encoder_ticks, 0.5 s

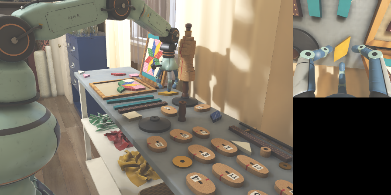R joints -20 64 47 -3 62 -46, 626 232 40, 0 0 -100, 39 92 0, 57, tips 0 -37 147, 32 18 146, -32 18 147. Torso joints 286. Base. Camera 29 -767 394, 41 85 -33, 90 -43 -1
1823,2779,2580,2014,2759,1521,57,0,-37,147,32,18,146,-32,18,147,286,0,0,2048

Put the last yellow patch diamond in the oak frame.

1825,2811,2556,2014,2750,1520,50,0,-34,146,29,16,146,-29,16,147,286,0,0,2048
